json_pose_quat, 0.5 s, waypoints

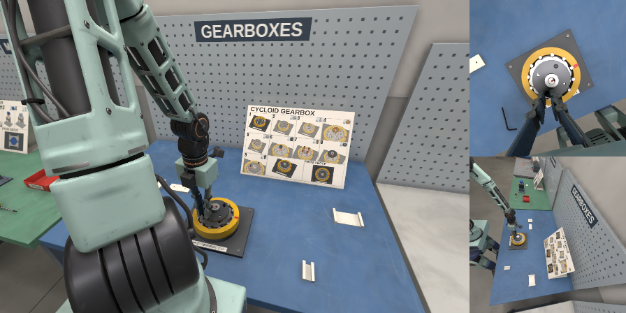R 335 86 99, 0 0 -100, -18 -98 0, 14. Base. Camera -72 -148 584, 80 25 -54, 28 -96 -3
{"arm": {"position": [0.335, 0.086, 0.099], "rotation": [0.000, -0.996, 0.092, -0.002], "gripper": 0.014}, "base": [0.000, 0.000, 0.000]}

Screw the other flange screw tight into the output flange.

{"arm": {"position": [0.336, 0.090, 0.099], "rotation": [0.000, -0.931, 0.366, -0.002], "gripper": 0.000}}
